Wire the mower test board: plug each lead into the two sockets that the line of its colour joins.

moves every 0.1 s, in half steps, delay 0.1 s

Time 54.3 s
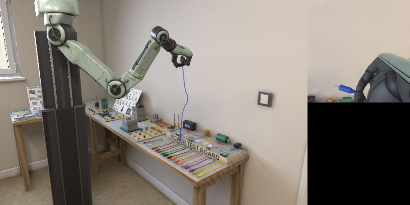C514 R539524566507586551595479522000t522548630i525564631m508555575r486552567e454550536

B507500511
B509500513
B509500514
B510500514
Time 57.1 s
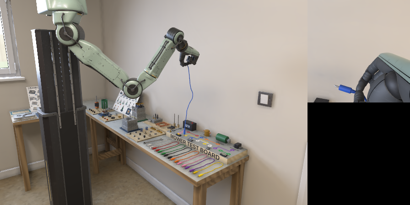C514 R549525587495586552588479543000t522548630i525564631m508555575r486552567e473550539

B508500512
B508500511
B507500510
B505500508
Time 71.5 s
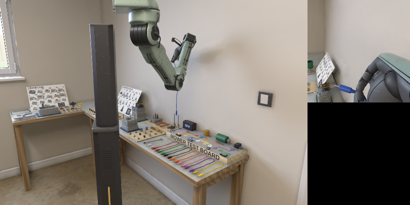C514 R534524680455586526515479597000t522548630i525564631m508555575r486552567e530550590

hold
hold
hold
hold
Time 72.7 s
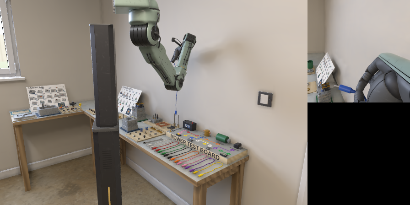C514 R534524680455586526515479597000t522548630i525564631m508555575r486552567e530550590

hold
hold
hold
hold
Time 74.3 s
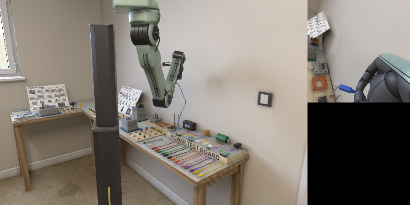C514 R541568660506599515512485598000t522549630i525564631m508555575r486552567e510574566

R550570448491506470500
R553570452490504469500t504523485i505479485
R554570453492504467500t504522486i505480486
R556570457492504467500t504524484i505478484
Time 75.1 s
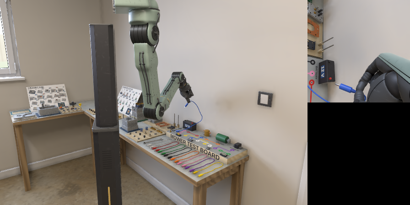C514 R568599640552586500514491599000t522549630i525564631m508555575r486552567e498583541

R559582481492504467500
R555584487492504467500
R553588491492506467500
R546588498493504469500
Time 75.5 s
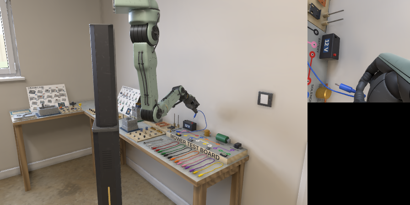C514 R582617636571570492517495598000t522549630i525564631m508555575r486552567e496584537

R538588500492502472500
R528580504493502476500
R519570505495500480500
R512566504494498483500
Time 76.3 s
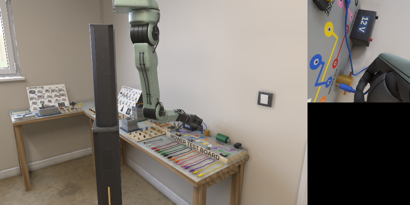C514 R590644637587547487515500599000t522549630i525564631m508555575r486552567e499582544

Rt503519488i504482488
Rt502515491i503486491m500500499r500500499
Rt502513492i503487492
Rr500500501
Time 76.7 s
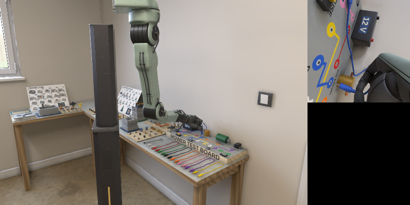C514 R590644637587548487515500599000t522549630i525564632m508555574r486552566e499582544

Rm500500501
R500500500
R502504499
R503508501
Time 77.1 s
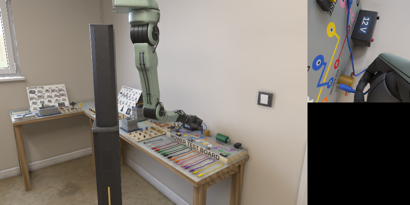C514 R591644637587548487515500599000t522548630i525564632m508554575r486552567e499582544

R503508501
R502508499
R499508498
R500508500
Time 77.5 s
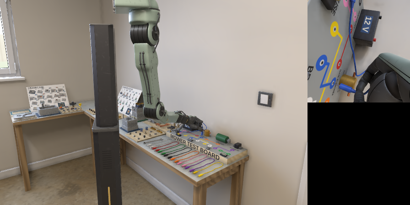C514 R591646637587548487515500599000t522548630i525564632m508554575r486552567e499582544

R500510500
R500510500
R498508501
hold
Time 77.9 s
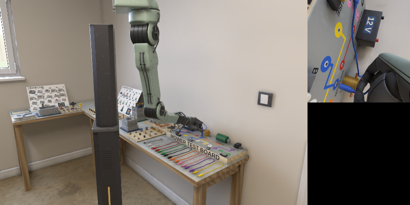C514 R591648637587548487515500599000t522548630i525564632m508554575r486552567e500582545

Rt502515491i503486491
Rt503517489i504484489
Rt503521486i504481486
R497502499t504523484i505478484
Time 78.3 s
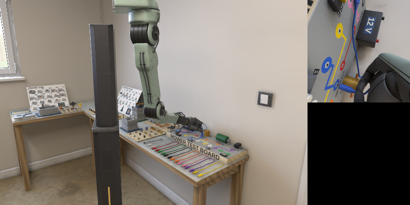C514 R591648637587548487515500599000t522549630i525564631m508554575r486552567e500582545

R493504500t504525482i505477482
R495514499t505526481i506476481
R498524497
R500530496
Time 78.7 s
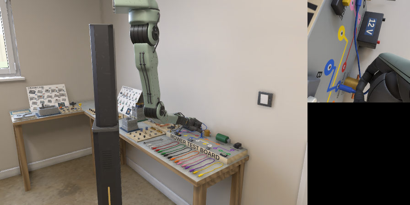C514 R590650637587548487515500599000t522549630i525564631m508555575r486552567e500582546

R499532494
R498530492i506476482
R499530494
R500522496
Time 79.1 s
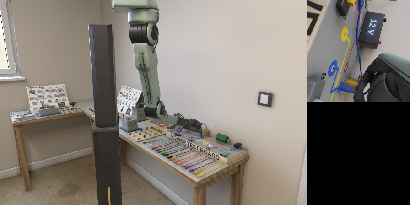C514 R590650637587547488515498599000t522549629i525564631m508555575r486552567e501581547

R500514496
R501506497
R499500498
R499498498
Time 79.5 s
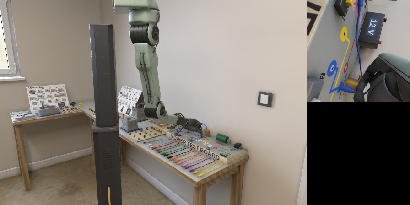C514 R590650637587548487515500599000t522549630i525564631m508555575r486552567e500582546

hold
hold
R498500501t504524483i505478483
R497500502t503517488i504484488m500500502r500498502
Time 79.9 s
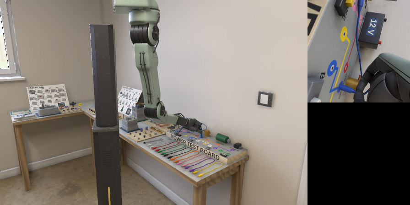C514 R590650637587548487515500599000t522549630i525564631m508555575r486552567e500582546

R494498501t501503495i501498496m500498508r500497508
R491498501t500492499i499508499m500498512r500499508
R480496503t500490500i499510500m500499506r500498509
R473492505t500491501m500500503
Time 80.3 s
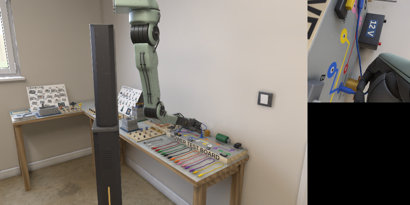C514 R587649637587548487515500599000t522543628i524570630m508552586r486550576e499582545

R473490505502504511500m500500503
R475484506505506520500t500499500i500501500r500500501
R479480508507506526500i500499500m500500503
R478480511508506528500
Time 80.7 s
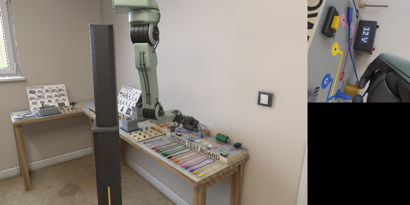C514 R581647639579559486518499598005t522539629i524574631m508552589r486548580e497583543

R478478514507506531500
R475478517507506535500
R474476523510506539500
R471478529512506542500
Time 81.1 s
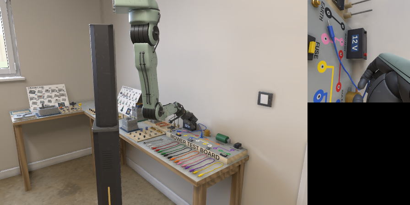C514 R575643642561578487523498597005t522539629i524573631m508552589r486548580e498582544

R470482535514506546500
R471492537514506550500
R470502539515506552500
R472512538514506550500
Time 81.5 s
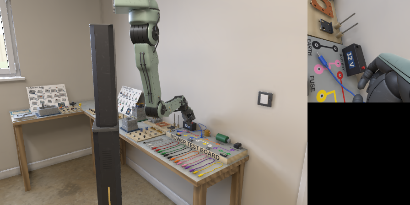C514 R566642652524597496529497596005t522539629i524573631m508552589r486548580e503581550

R475520539516506549500
R476528538516506549500
R479532534517506551500
R485536530516508549500
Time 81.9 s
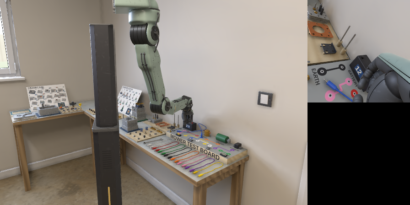C514 R559647660492600505532498595005t522539629i524573631m508552589r486548580e510577557

R490538522515508547500
R492534514512508539500
R497526507509506527500
R498518501506504517500
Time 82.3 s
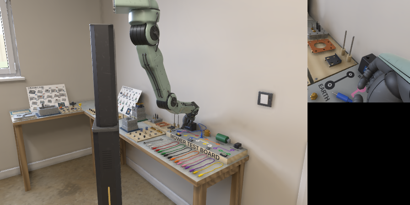C514 R556654664464592515537500593005t522539629i524573631m508552589r486548580e519572563

hold
hold
R502502499
R500512496
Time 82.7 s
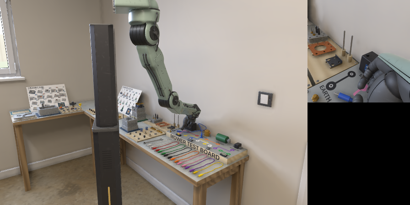C514 R556655664461591516538500592005t522539629i524573631m508552589r486548580e521571564

R498522492500498500500
R499526494
R499524498
R500522500
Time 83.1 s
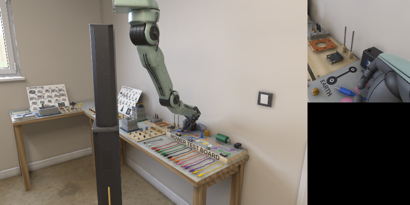C514 R556660663461591516537500593005t522539629i524573631m508552589r486548580e522570566

R500518500
R502510499
hold
hold
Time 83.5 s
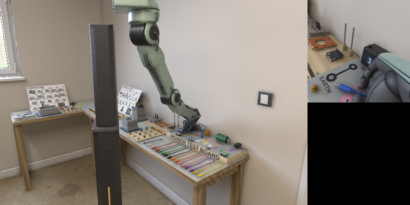C514 R556662663461591516537500593004t523539628i524573631m508552589r486548580e524569567

R499504498t499501501i500498500
Rt499504500i500495500
hold
Rt499504500i501495500
Ri500495500
Rt499503500i500495500
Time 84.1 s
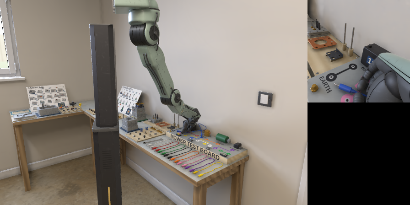C514 R556662663461591516537500593000t523543628i525567631m508552589r486548580e524569567

Rt499503501i500495500
Rt500504500i501495499
R497490499t499504500i501495498
R497476499t499500500i500499499
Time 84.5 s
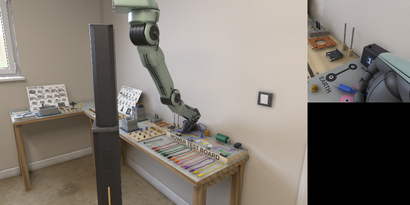C514 R556661663461591516537500593000t523545629i525563631m508552589r486548580e523570566

R500468500t500503498i501496497m500500499r500500499
R499468498t500506497i501493496m500500496r500500496
R499480498t501508496i502491495
Rm500500496r500500496
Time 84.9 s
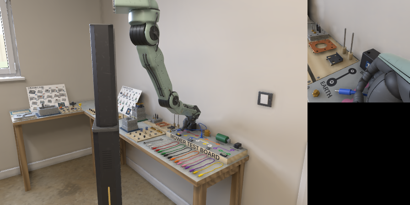C514 R556655663461591516538500593000t523545629i525563631m508552587r486548577e520572563

Rt500507497i501493496m500500496r500500497
Rt499504498i500495497m500500496r500500497
Rm500500496r500501497
Rm500500496r500501497
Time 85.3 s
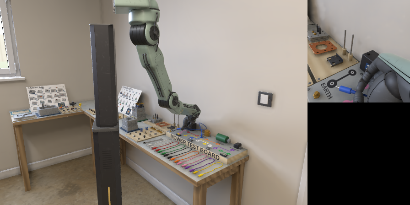C514 R556655663461591516537500593000t523545629i525562631m508552582r486548573e520572563

Rr500501497
Rm500501497
Rr500501498
Rr500502499
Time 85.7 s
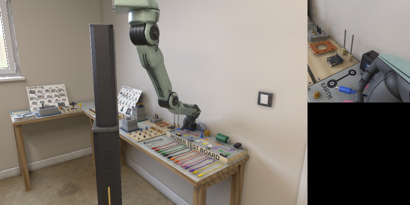C514 R556655663461591516537500593000t523545629i525562631m508553577r486550569e520572563

hold
hold
hold
hold
hold
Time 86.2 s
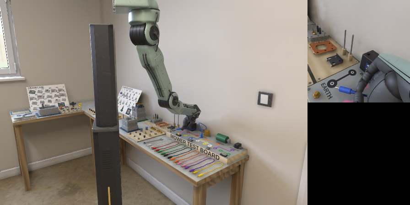C514 R556655663461591516537500593000t523545629i525562631m508553577r486552569e520572563

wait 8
R500498500500498500500
R502488499500490496500t500507497i501493496m500500501r500499500
R501478497500480488500t501511494i502489493
R501466490500468481500t501512494i503488493m500501500
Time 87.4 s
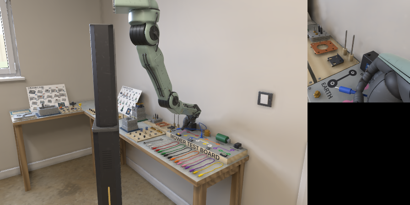C514 R556653663463592514532499595000t523545629i525562631m508553577r486551569e520572563

R497458480498460478500r500501499
R497456469501460474500t501514493i502487492m500500499
R497458460501460471500t501516491i503485490m500500499
R501462455504462467500t502519489i504483488
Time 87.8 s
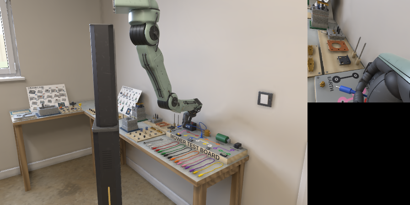C514 R556645657478597505504495600000t523546629i525562631m508554577r486552568e517575559

R507466454506466464500t502521487i504481486
R510474452507470461500t503523485i505479483
R515480456510474459500t503525483i505477481
R520488460513478457500
